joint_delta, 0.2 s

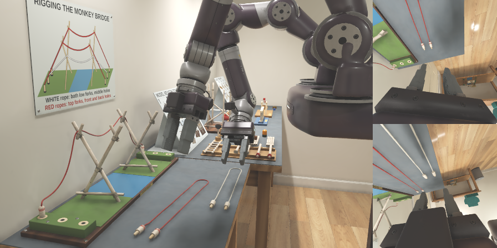R joints 3 47 33 119 108 51 -21, 295 -35 115, 5 74 -67, -99 11 5, 42. L joints -12 12 42 107 121 -28 -53, 395 207 207, 15 38 -91, -87 49 6, 42. Torso joints 770. Base. Camera 179 892 395, 26 -95 -19, -96 -27 0

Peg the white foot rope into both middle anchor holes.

R423545510441525529484500 L454491481515580450552500 B500500500
